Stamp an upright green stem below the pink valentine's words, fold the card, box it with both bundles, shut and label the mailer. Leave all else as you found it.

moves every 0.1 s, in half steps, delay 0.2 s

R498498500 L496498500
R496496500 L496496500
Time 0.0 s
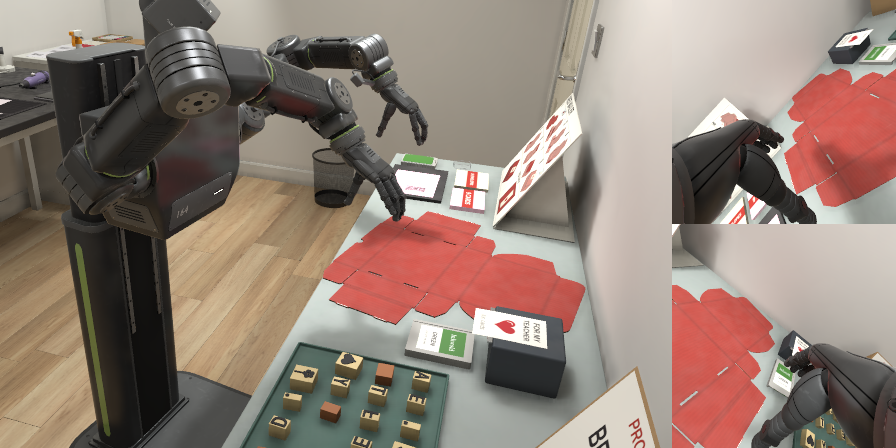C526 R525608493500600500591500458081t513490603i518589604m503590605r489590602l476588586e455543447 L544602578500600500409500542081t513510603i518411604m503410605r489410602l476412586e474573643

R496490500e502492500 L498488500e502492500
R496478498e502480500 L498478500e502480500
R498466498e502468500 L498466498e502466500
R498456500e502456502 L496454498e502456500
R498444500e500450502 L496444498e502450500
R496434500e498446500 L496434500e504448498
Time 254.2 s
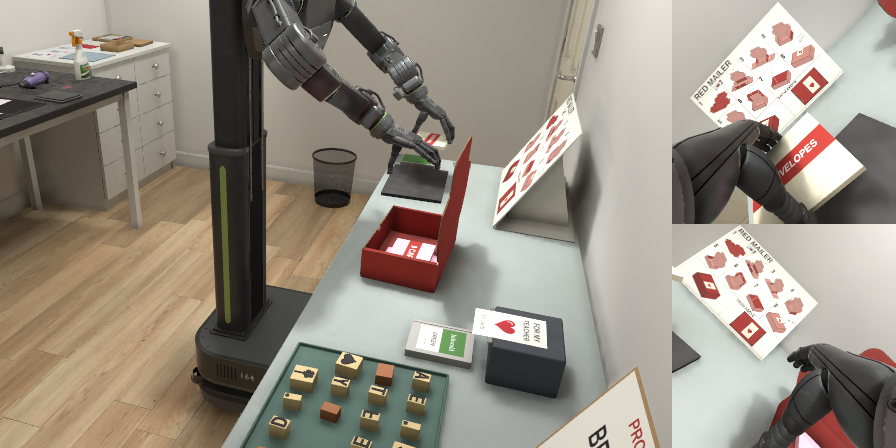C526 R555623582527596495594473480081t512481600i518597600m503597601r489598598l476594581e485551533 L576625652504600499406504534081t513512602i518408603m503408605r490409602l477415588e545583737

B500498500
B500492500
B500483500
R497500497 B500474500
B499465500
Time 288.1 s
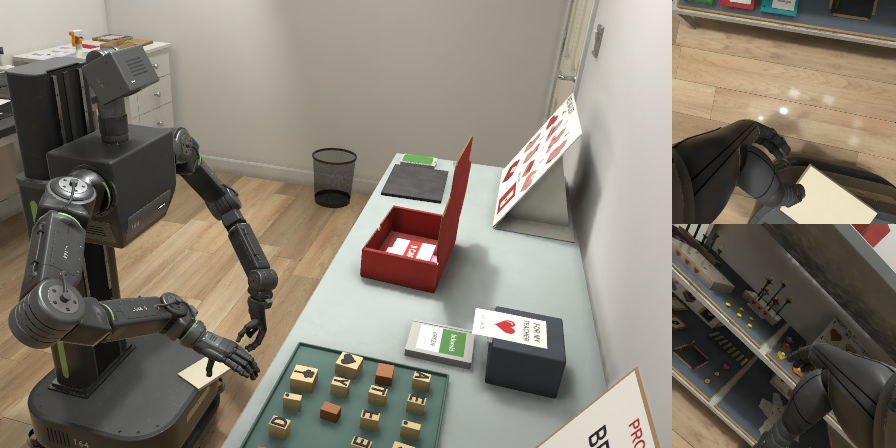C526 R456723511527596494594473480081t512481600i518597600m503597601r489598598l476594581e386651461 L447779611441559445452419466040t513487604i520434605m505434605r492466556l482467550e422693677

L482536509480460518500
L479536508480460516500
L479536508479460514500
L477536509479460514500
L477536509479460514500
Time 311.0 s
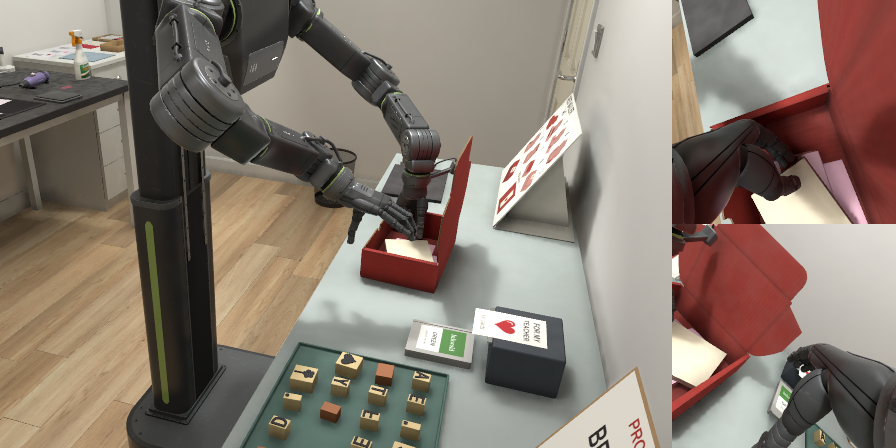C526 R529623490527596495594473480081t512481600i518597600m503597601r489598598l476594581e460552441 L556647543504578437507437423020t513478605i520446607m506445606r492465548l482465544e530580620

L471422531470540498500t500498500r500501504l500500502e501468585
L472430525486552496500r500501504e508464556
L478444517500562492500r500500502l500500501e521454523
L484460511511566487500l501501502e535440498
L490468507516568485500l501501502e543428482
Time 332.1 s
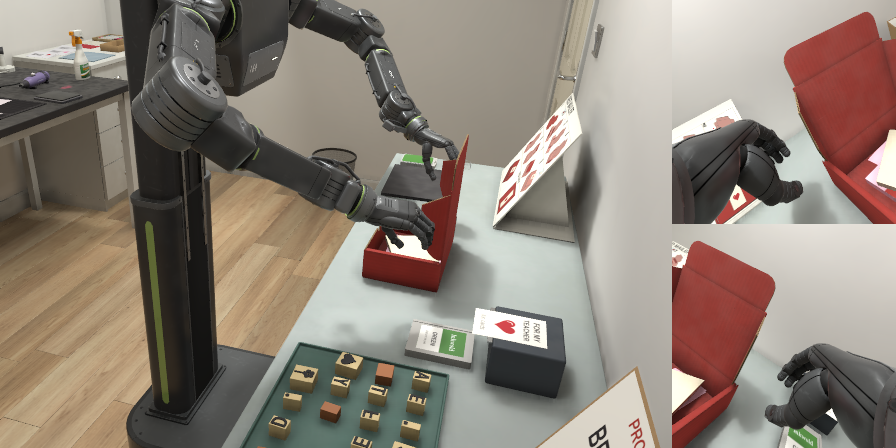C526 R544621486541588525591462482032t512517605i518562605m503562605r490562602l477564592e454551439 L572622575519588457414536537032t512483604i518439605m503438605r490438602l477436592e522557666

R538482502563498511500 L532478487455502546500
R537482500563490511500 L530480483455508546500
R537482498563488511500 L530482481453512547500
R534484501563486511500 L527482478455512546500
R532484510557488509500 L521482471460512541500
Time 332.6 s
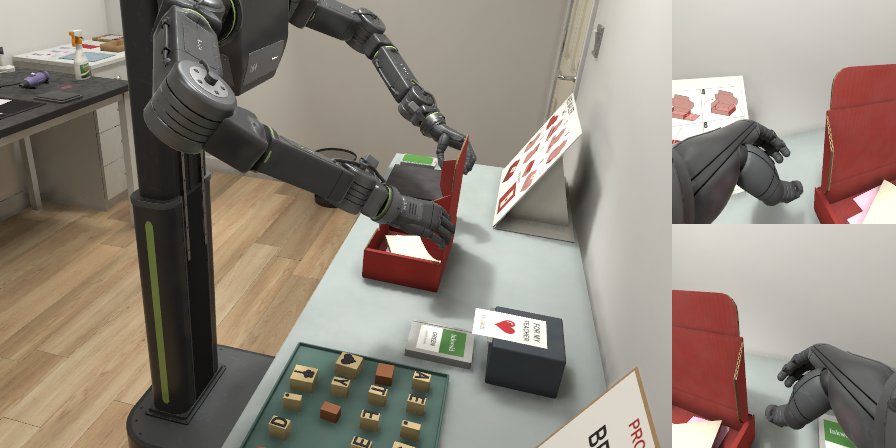C526 R552617489534573559593484466032t512517605i518562605m503562605r490562602l477564592e457552440 L577617572495573432404516525032t512483604i517439605m503438605r490438602l477436592e523556665

R529488523545492506500 L510486462468510532500
R524492541528494504500 L496490451480506518500
R520496555 L484494444490502509500
R518496563 L477496440
R517496566 L476498438
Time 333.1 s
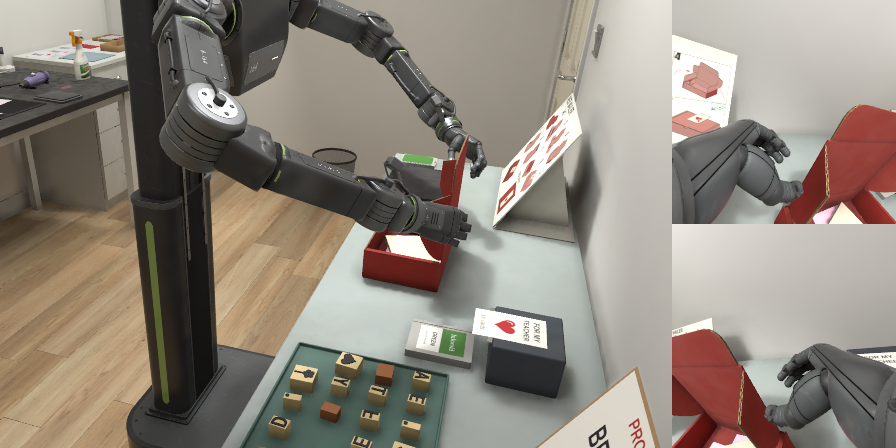C526 R558614494525551582596500470032t512517605i518562605m503562605r490562602l477564592e460560443 L580614563474551418405500530032t512483604i517438605m503438605r490438602l477436592e528557659

R519498565 L477498436
R521498560t501500500 L482500438
R517500545t502500500 L487500454
Rt503500500 Lt502499500
hold
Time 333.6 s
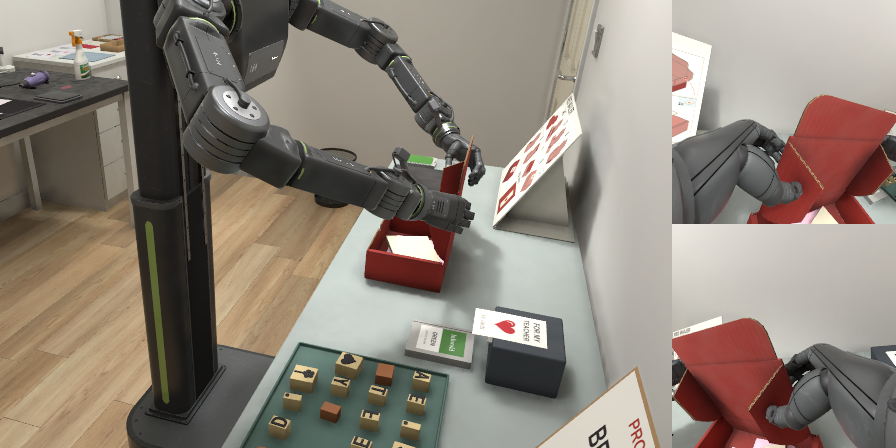C526 R562613506525550583596501471032t511517604i518562605m503562605r490562602l477564592e467561446 L576614551474550417405499530032t511483604i517439605m503438605r490438602l477436592e530561653

Lt503499500
Rt503501500
hold
Rt501500500i500494500m500495500r500495500l500495500 Lt501500500i500504500m500505500r500505500l500505500
Li500499500
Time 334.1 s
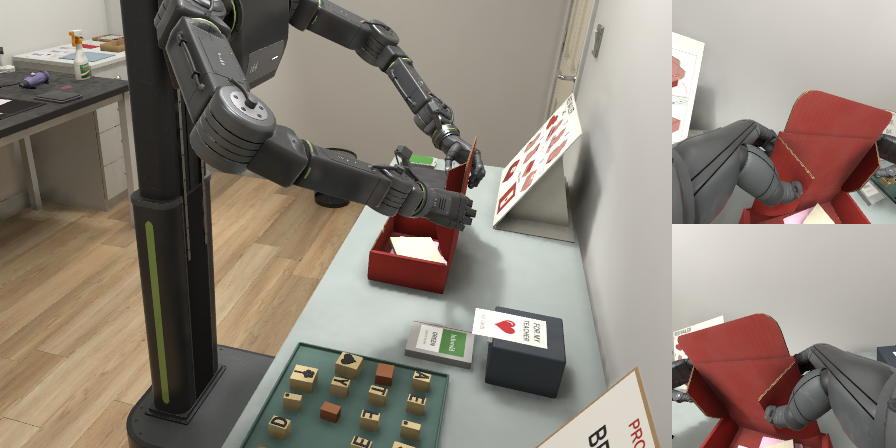C526 R563613508525550583596501471033t512516604i518562605m503562605r490562602l477564592e469561447 L576614549474550417405499530032t512483604i517438605m503438605r490438602l477436592e531562651

Rt501508499i500497499m500499499r500495500l500495500 Li500499500m500500499r500505500l500505500
Rt503526493i500491497m500497498 Lt502490499i500502500m500499500r500502500l500502500
Rt505540484i499484494m500493497r500495498 Lt502491499m500500499
Rt505536483i499480493m500491497r501492497
Rt502520491i499479492m500491498r500495499l500499500 Lt501493499i500503500m500503500l500502500
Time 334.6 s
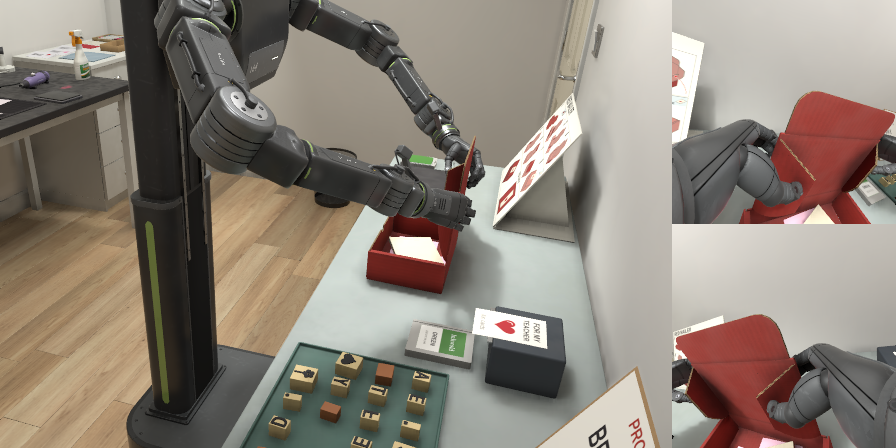C526 R563613508525550583596501471017t513528602i518557604m503558604r490557602l477558592e470561447 L576614549474550417405499530030t512482604i517440605m503440605r490441602l477442592e531562651

Rt500508498i500482494r500499500l500495500 Lt501493499i500504499
Ri501481494m501492499r500499500l500494500 Lt501492499i500504499m500503500r500502499
Rt502514493i502481493m501493498r500498500 Lt501491498i500505499m500504499r500503499l500502500
Ri500484493m500495498 Lt501490498i500505499m500504499
Rt501517492i498483493m500493497l500497500 Lt501490497i500505499m500504499l500502500
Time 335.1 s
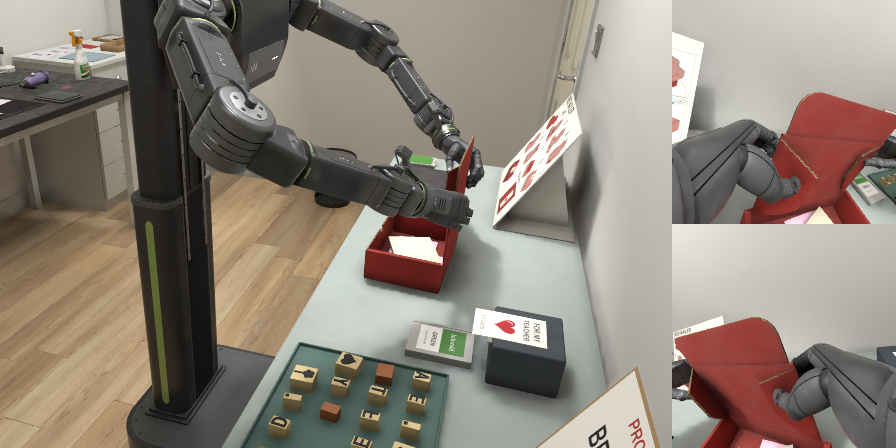C526 R563613508525550583596501471002t514536601i517550604m504551604r490552601l477553592e469562447 L576614549474550417405499530022t512477604i518443605m503442605r490442602l477444592e531562651

R496498501t500520490i497482492m500492497r500498500l500496500 L496498501t501490497i500505499m500504499r500502500
Rt501518491 Lt501490498i500506499m500505499r500502500l500501500
Rt502522488i501480490m500492496r500497499 Lt502490498i500507499r500503499l500501500
Rt503526485i502478489m501491495r500496499l501497499 Lt502490497i500508498m500506498r500504499l500502500
Rt504528483m501490495 Lt502488496i499509497m501507498r500501500l500503500
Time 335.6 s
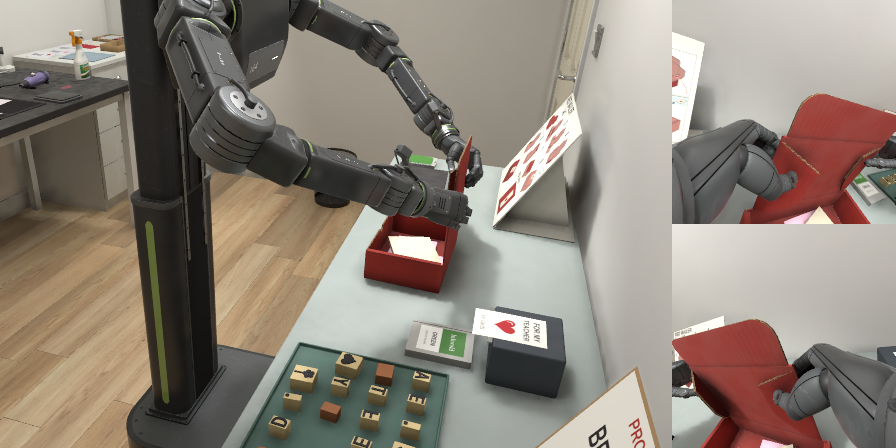C526 R563613508525550583596501471001t513535601i514549604m503549604r490550601l476549592e469561447 L576614549474550417404499530013t512471603i518446604m503446604r489445602l476446592e531562651

Rt503529483i498478489m501489495 Lt501487495i499509497
R485502506498500492500 L485500504498500492500m500505499r500501500
R466504512495500481500 L466502512492500479500t501488496i500508498m500505499l501501500
R449508519491500469500 L447506517489502468500t501488495i500508497m500505498l500502500
R440512521489502462500r501496499 L437510520487500462500t501487495i500510497m500506498r500501500l500502500
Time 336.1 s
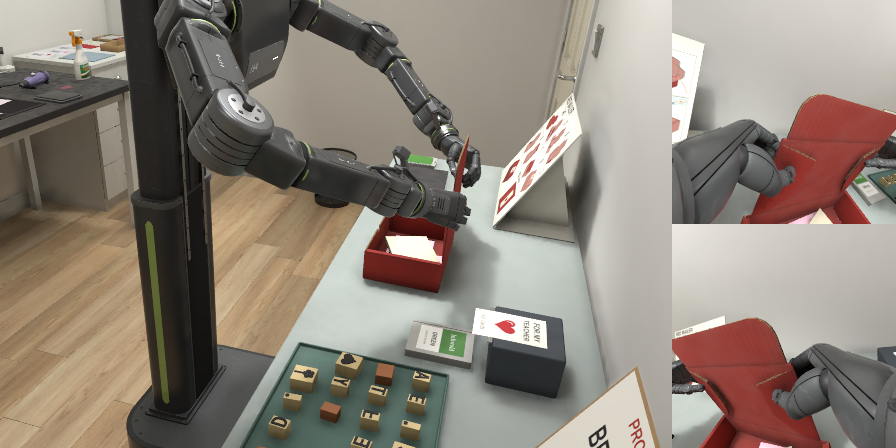C526 R562613509526550583596498471001t514535602i518548605m504549604r489549601l477548592e469562447 L575614549475550417404501530002t513465601i517451603m503451604r489447601l476449592e530563651

R438520522488502458500 L437518520486500458500t502486494i500511496m500507497r500501500l500502500
R439528519488502458500 L441526519486500458500t502484493r500501500
R443536518486502458500 L443536518486500458500t502483492i499512495m501507497r500502500l500501500
R446544515486502458500 L447542517486498458500t502481491m501508497l500501500e366606476
R450552514487502460500 L451550516486498458500i499512495r500502500
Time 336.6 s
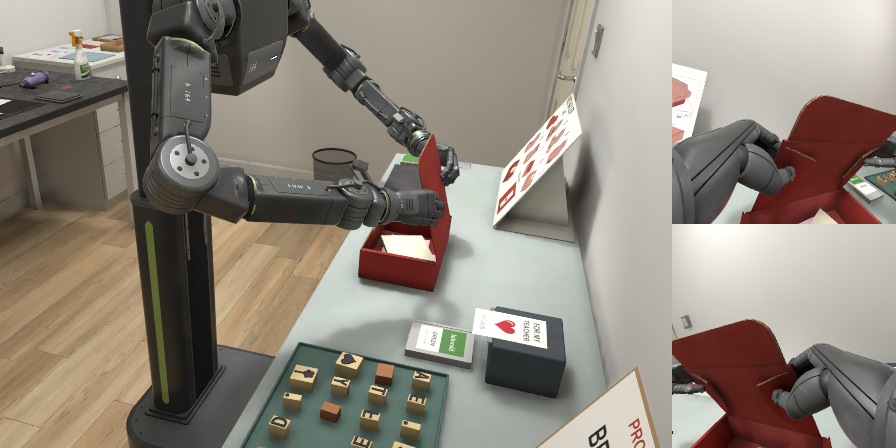C526 R551615512539547579591470473001t514535602i519548605m504549604r490549602l477549592e449582454 L563616553488548413409530529001t513465602i518452604m503451604r489449601l477452592e512581658

R454560513487504460500 L455558517486498458500t502479490i500513495m500509497r500503499
R465556508491504467500i498481490m500489494r500494498 L466556514488498466500t503477488m500510496l500501500
R480542504 L479540508t504475487r501504499
Rt505532481i498484492r500493497 Lt505473486i500513495m500512495r501505498l501502500
Lt506472484r501506498
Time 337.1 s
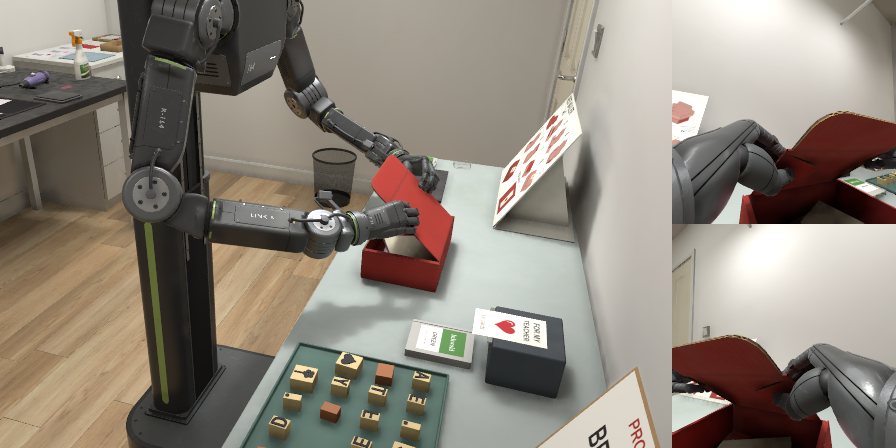C526 R542624515552542575579443477002t512532603i518545604m505548604r490551602l478552592e431602479 L554624556501541409422557525001t511467603i516454603m504451604r489448602l476453592e487600651

Rt506533480i499487493l498494499 Lt506470483i500513494m500513494l501502499
Lt507469482i501514493m501514493
Lt508468481
Rt504527487i500490495m499492496r500495498l500495499
Rt501510497i500497499m500497499r500498499l500498500 Lt508467480i500514493m500515493r500507497
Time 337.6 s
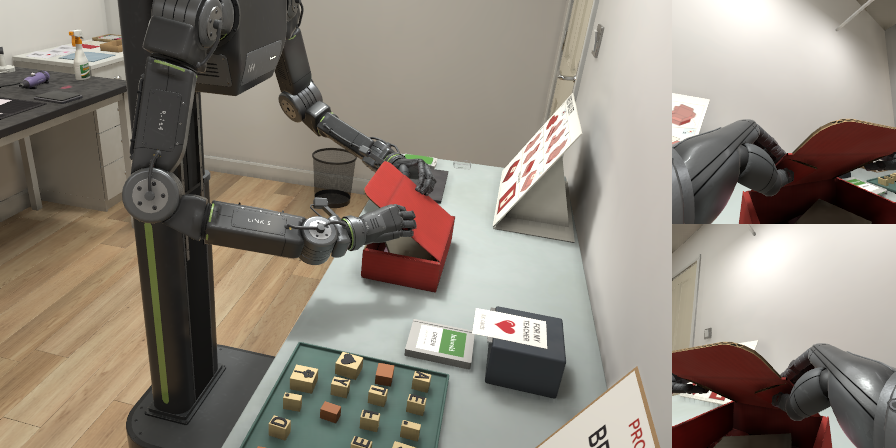C526 R541625515553541574577440477002t511531603i517544603m505548604r490551602l478552593e430604484 L554625556502540408423559524001t510467603i516455604m503451605r490448602l477456591e483602648

Rt500499500i501500500m500501500r500501500l500501500 Lt508465478i499515492m500515492
Ri500501500r500501500l499501500
R501504498501502502500t500499499i500502500m500502500r500502500l500502500
Rt500499499i500502500m500502500r500502500l500502500 Lt511464477i500513494m504516492r501506498
Rt501495499i500506500m501506500r500505500l499505499
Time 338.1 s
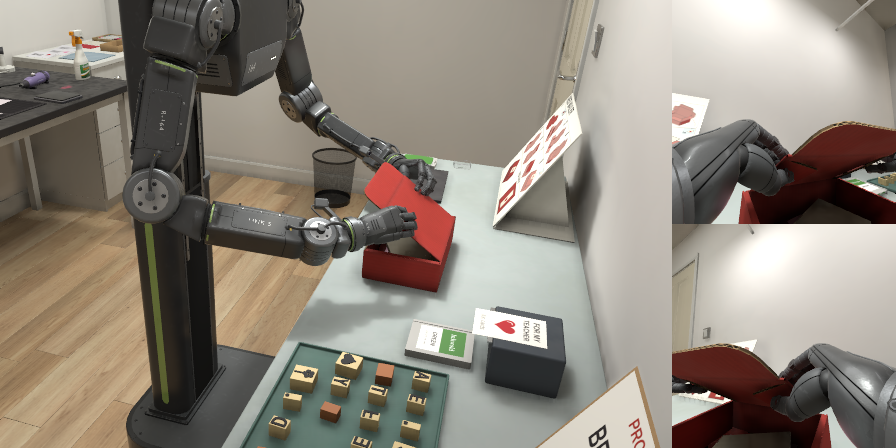C526 R541626515553541574577441476007t511528604i518546604m505550604r490554602l479554593e430604484 L554625556502540408423559524001t509468603i517457603m501451605r489448602l478456591e483602648

Rt501489500i500515501m500513501r500507500l497510499
Rt502483500i500520501m499518501r500513500l498513499
Rt503482500i500516501r500512500
Rt503486500m499506500r500507500l500506500 Lt511464477i502514493m504517491
Rl499503500
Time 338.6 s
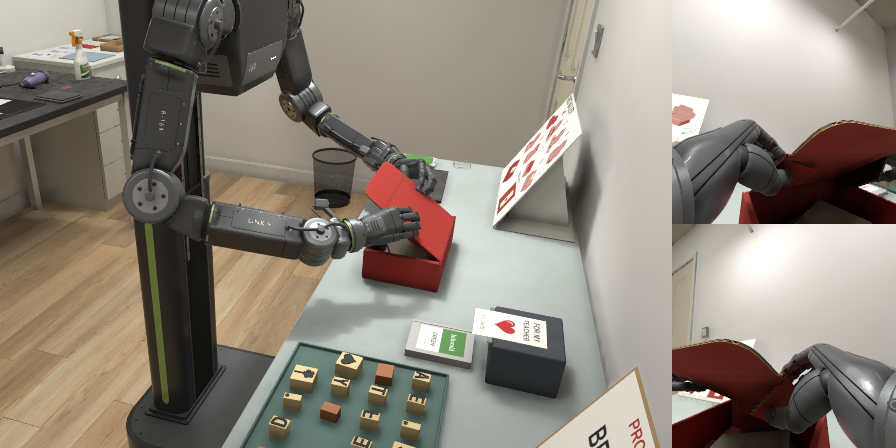C526 R541626515554541574578442476040t511512604i518564605m504566605r490565603l478567592e430604484 L554625556502540408423560524002t509468603i514456604m500450605r489448602l478456591e483602648

hold
Rt501500500
Rt501503500
Rt500504501 Li498513493r500507497
R496498495t500505501
R484494459t500506501
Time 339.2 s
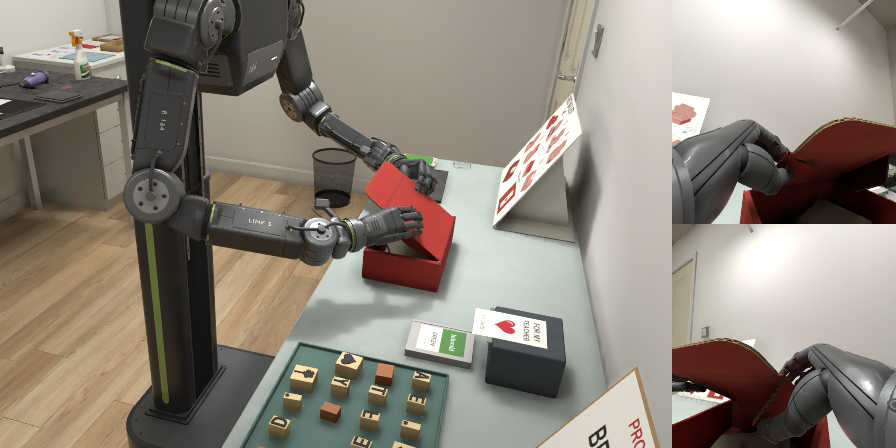C526 R541626515554541574578442476054t514502604i518569605m504570605r489570602l477572592e430604484 L554625556502540408423559524000t511467603i518456604m507452605r490448602l478456591e484602648

R472486423499500502500t500506500
R466466416496502514500t500505500
R466444439491504527500t499502500 Lt510465477i497512494m498516490
R471428473490506536500
R478422502487506541500
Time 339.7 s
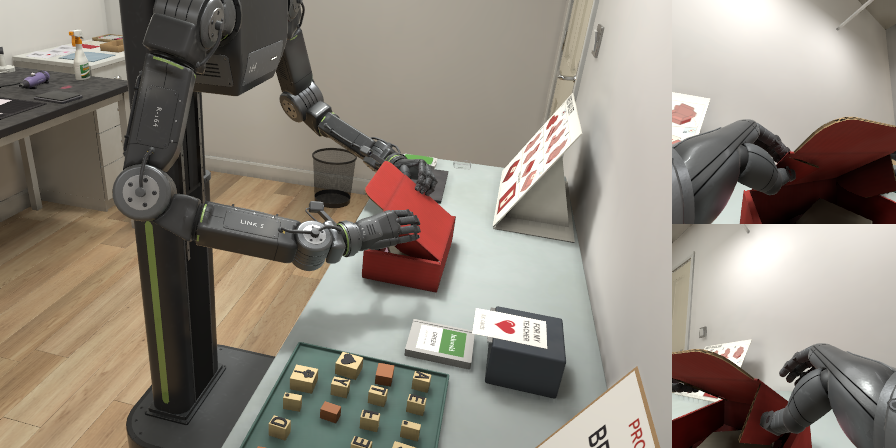C526 R538624505553543573579443476047t513509605i518569605m504569605r489570602l477572592e426600477 L554625556502540408423559524000t512467603i519456604m507452605r490448602l478456591e484602648

R483422521487506541500 Li502514493r500506498
R486430525484508540500
R493444540476510534500
R500458565466508526500 Lt512464477i501513494m502517491
R511478599459504516500
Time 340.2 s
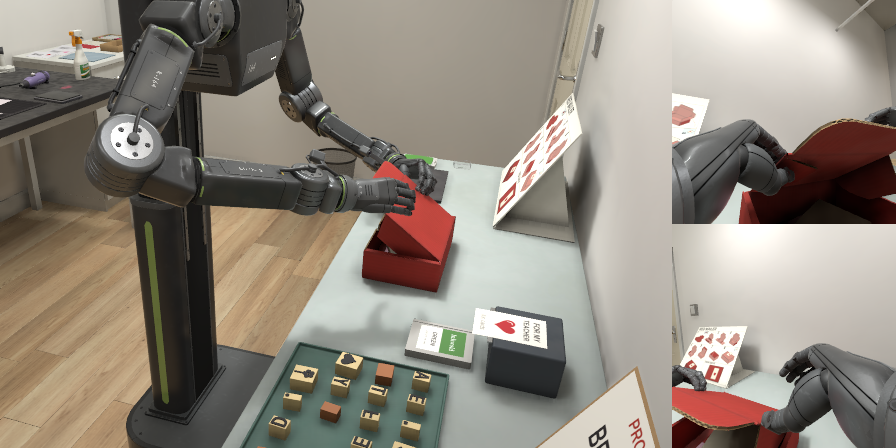C526 R534609505541562567590464478047t513510605i518569605m504569605r490570602l477572592e434570446 L554625556502540408423559524001t510467603i516456603m502451605r489448601l478456591e483602648

R521494623456498506500
R530502635456496500500
R536504640457496494500
R534506640459496493500
R528510635460498491500e620576613
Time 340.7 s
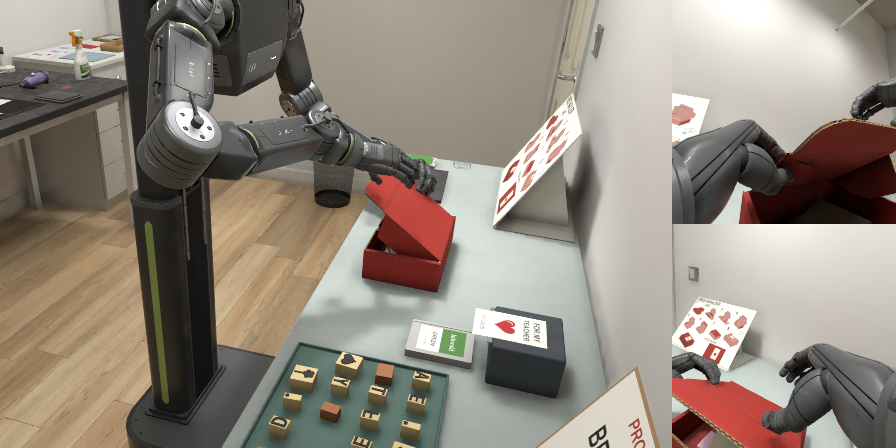C526 R537605524537581546593467483047t513510605i518569605m504569605r490570602l477572592e455569446 L554625556502540408423559524001t510467603i514456604m503451605r489448602l478456591e483602648

R507524604471498494500
R484540567482500495500
R474558532 Lm501517490r501507497
R479570514
R496576501t501496500e482520511
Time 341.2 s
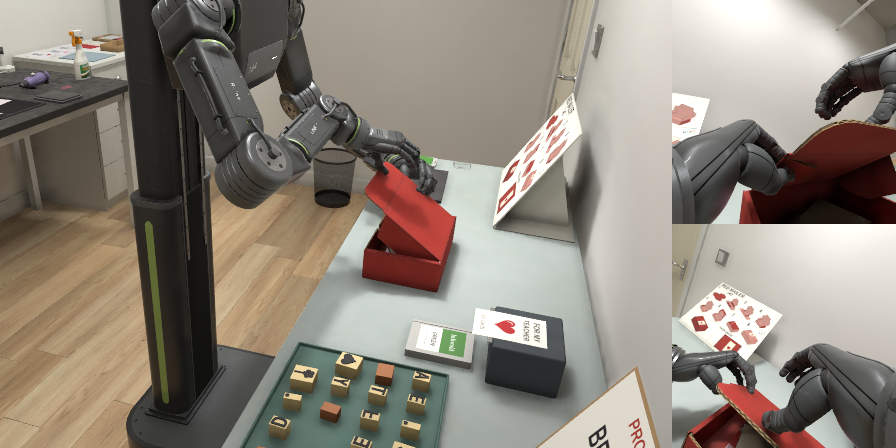C526 R541609547541588526591460493046t512511605i518569605m504569605r490570602l477572592e475584466 L554625556502540408423559524001t510467603i515456604m503451605r489448602l478456591e483602648

R517576493t500493500 Lt514463476i502511495r500507497
R539566485t499492500 Lt516461475i502508496
R555552480t498491500 Lt519461475i501503499r500509496
R550534479t495494500 Lt520461474i500498501
R533520484t493499500
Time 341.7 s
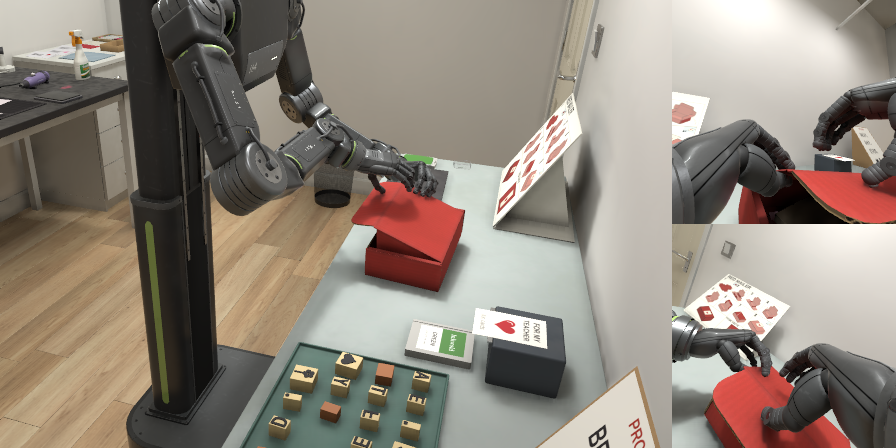C526 R541622548541588525591460494046t516511604i518569605m504569605r490570602l477572592e472588468 L554626556502540408423560524000t505469603i517462601m504451605r490443602l478456591e483602648

L496498501503500503500t519461474i500502499m501518489r500508497
Rt495505501 Lt516463475i500509496
Rt495506501
Rt495507501 L496500501
R501502498t496507500 Li498508496
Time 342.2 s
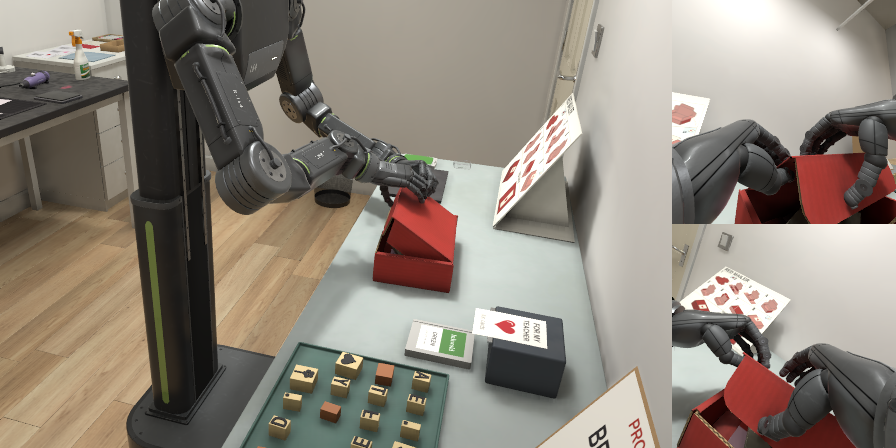C526 R547626546541588525591460494053t514503604i518569605m504569605r490570602l477572592e474588469 L554626556503540408423559524001t510467603i518456604m503451605r489448600l478456591e483602648

Rt496507500
Rt497507499
Rt497507499
Rt498507499
hold
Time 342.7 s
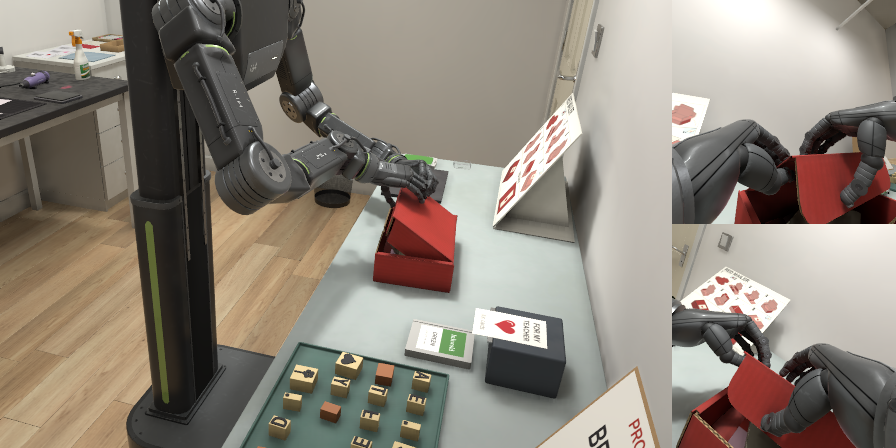C526 R547626546541588525591460494049t512507605i518569605m504569605r490570602l477572592e474588469 L554626556503540408423559524001t510467603i517456604m503451605r489448600l478456591e483602648

hold
R501506496500496500500t498506500 L492508502500500500500
R498514494500494500500 L490514503499500496500
R498522492501492498500 L488520503500500494500
R498524492501492498500t499506500 L487522504500500494500
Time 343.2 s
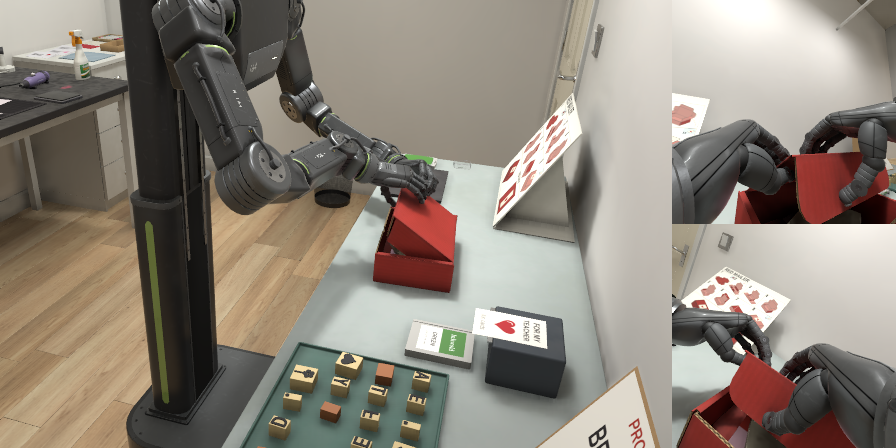C526 R547627546541588525591460494047t512509604i518569605m504569605r490570602l477572592e474588469 L554626556503540408423560524001t510467603i517456604m503450605r489448600l478456591e483602648

R500526492501492498500 L488522503500500494500i500509496m502519488r500504499
R500526492500492500500m499499500e498496492 L488522503500500494500
R500526492500492500500e500496494 L488524503500500494500
R500526492500492500500t498505499i500499500m499499500l500498500 L488524503499500496500i499507497m502520488
R500520492t499508499i500496500m500497500l500495500 L490518503499500498500
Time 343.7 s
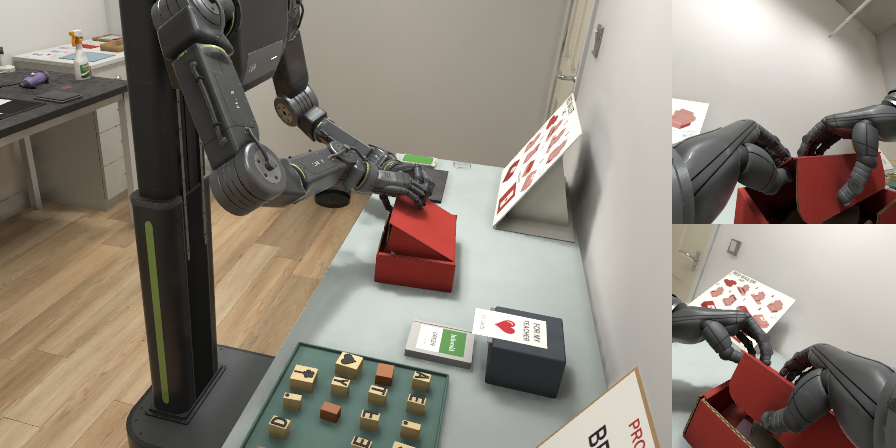C526 R547631546540587528591458499049t514509605i518569605m504571605r490570602l477572592e472588468 L553629556506538408428566523002t510467603i518456604m503450605r489447600l478456591e480604644

R500514494t499509499 L494512502
hold
hold
hold
R496506495498498507500t499505500i500499500m500498500 L498502501t510479491i500503499m501511495r500503499
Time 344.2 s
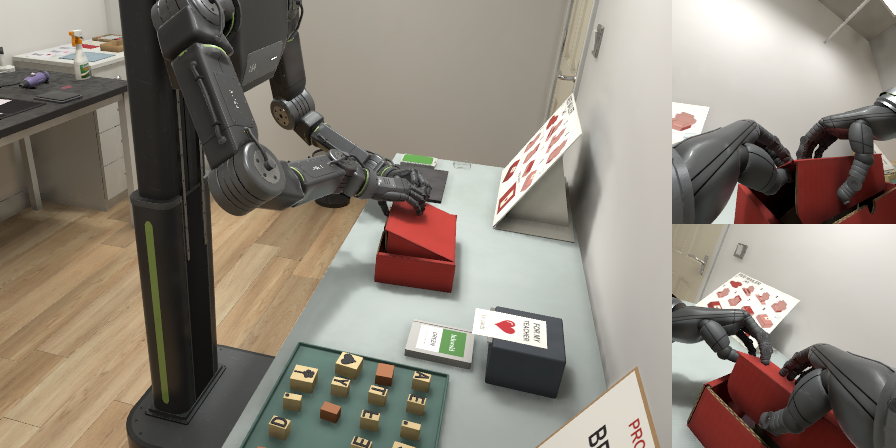C526 R546634546540587529590457503050t514508604i518569605m504572605r490571602l477567592e472588468 L551631556508537407431569522002t510468604i518457603m503449605r489445601l478456591e478605642

R492506494497498511500t500499500i500500501m500499500r500499500 L498500501t500499500i500500501m500501500r500501500
R488506495496496514500i500501500m500501500r500501500l500501500 L498498501t500501500i500499500m500499500r500499500l500499500
R484504496496496514500t499499500i500501500m500501500r500501500l500502500 L498494501t501501499i500498499m500498500r500498500l500498500
R482502497494496514500t498501500i500501500m500501500r500501500l500503500 L498492501t501500499i500497499m500496500r500497500l500497500
R480502497494496514500t498500500i500501500m500501500r500501500l500504500 L496492501t502500499i500496500m500496500r500497500l500497500
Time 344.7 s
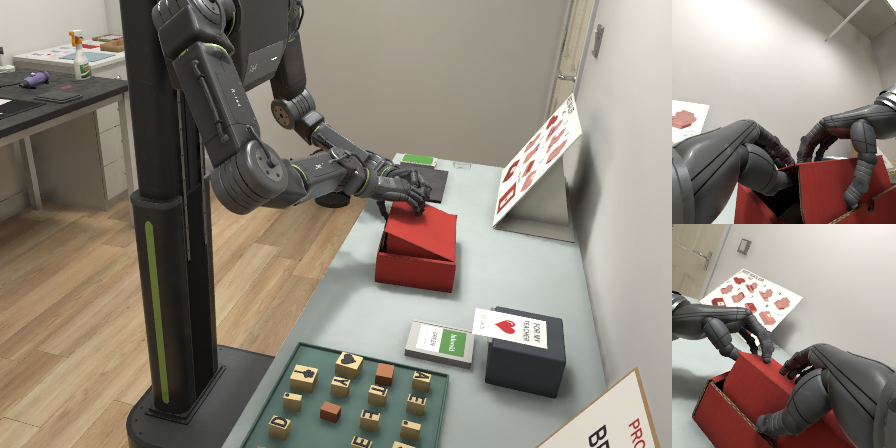C526 R545634545536589528592461505057t516503604i518572606m504575605r490574602l477567592e473587467 L551631556507537407430568522006t508471604i518456604m503449605r489445601l478455591e478605642

R480502497494496514500t498493500i499508500m500506500r500507500l500512498 L496492501t503506499i500490501m500492500r500491501l498488501
R482502497496496514500t499491500i499511499m499510500r500511500l500513497 L500492506t505511499i500484502m500488500r500486501l498485501
R487502498497498511500t499493500i499510499m499508500r499509499l500509497 L505488534t506511500m500491501r500489501l500487501
Rm499506500r499506499 L512486565t506507500m500497500r500495500l501491500
Rr499500500 L517484589t505503500r500501500
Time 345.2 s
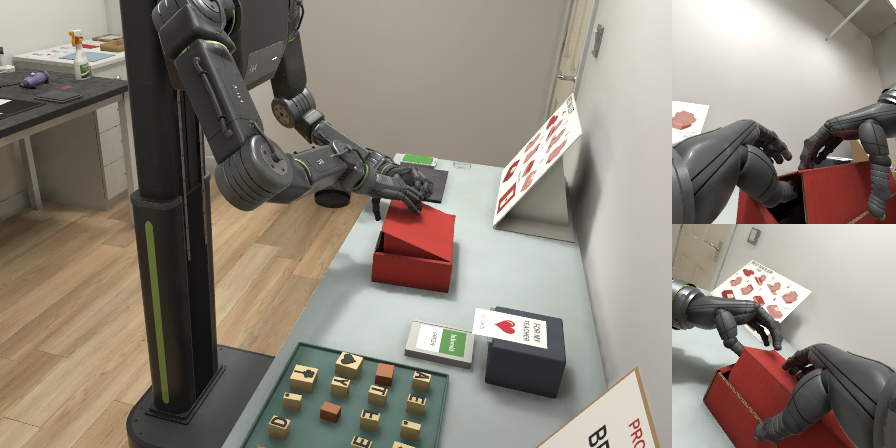C526 R542634545527593525595470509075t513497604i518584605m504585605r490584602l477581589e474584465 L551630557507538408430567522032t510484604i518442605m503438605r489432602l476441592e478605644

R498502499i500497501m500500501r500497501 L515484598t501499500i500499500m500501500r501503500
R498508501495502504500i500496501m500498501 L510482585t498497500r501504500
R501516502490504507500i500495501 L500480565t498496500r500504500
R499522502487506512500m500497501r500497500 L491480550t498497501r500504500
R499524502485506513500i500496500m500497500r500497500 L487478543
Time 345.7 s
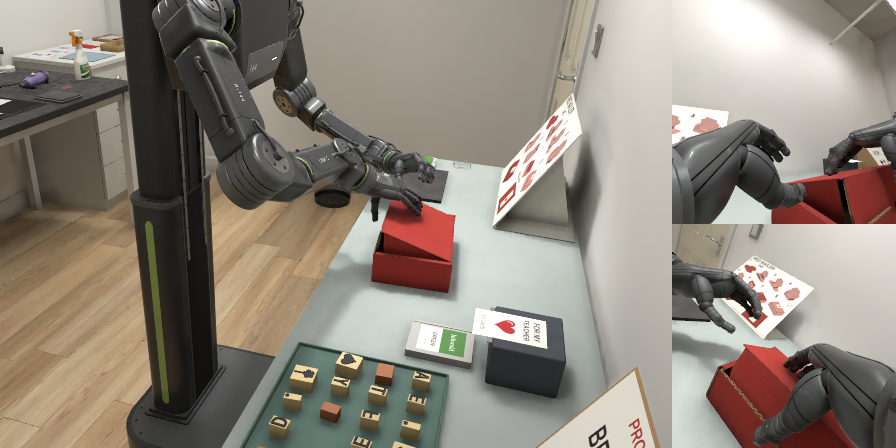C526 R541635545525594523596472509079t513495605i518586605m503589605r489586602l477583588e475584465 L554627574507538408429567522037t514487604i518437605m503437605r490433602l477435592e478600654

R501524502485506513500i500497500m500497500 L485478544
R501524504485506513500m499497500r501500500e527500523 L486478539e482482526
R499518502i500500501m499497500r500501500 L489484528e486488516
Ri500502500m499497500
hold
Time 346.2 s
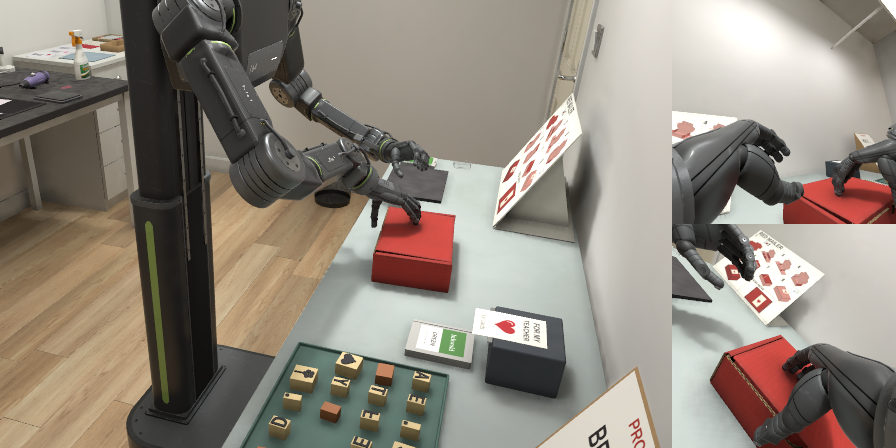C526 R541640545518598512598481508076t513495604i518581605m504586605r490583602l477583588e479585470 L552622583507538408429567522035t512485605i518437605m503437605r490436602l477435592e475595661

Rm500496501
hold
Rm499495501
R497482497 L501498496508504498500i500499500
R498448494m499494501 L505496490517512493500
R498426480501504496500m500497501 L508492485528520488500
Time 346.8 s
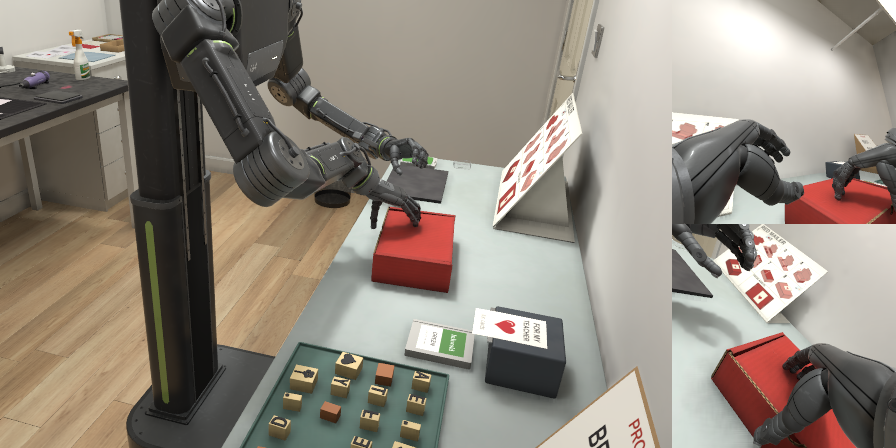C526 R541640545517598510598482508077t513495604i518583605m504587605r489584602l477583588e481585471 L552622584507538408430567522035t512485605i518437605m503437605r490436602l477435592e474594662

R498428457499508488500m501500500e487472460 L510492483533524484500
R495446433498514480500e465476452 L510492483535526484500r500499500
R496464412499516473500m500501499e447480446 L510492483535526486500
R495478402499520469500e435486448 L508490483535526486500
R495488395499520467500 L510490483537526485500
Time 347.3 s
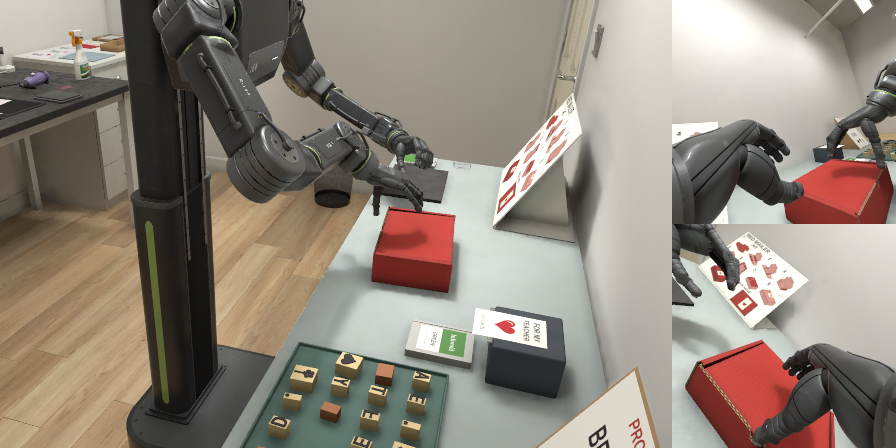C526 R541629538524597509597475503075t513495604i518583605m504582606r489584602l477583588e479580465 L553622581498555417440566545035t512485605i518436605m503437605r490436602l477435592e484589667

R495492393499520467500 L510492483537526483500
R495494393497520468500 L510492483537526483500
R495494393497520468500e436486466 L510492483535524484500
R495496395497520468500e442484471 L510492483535524486500
R495496395499520467500e447484476 L510492483535524486500
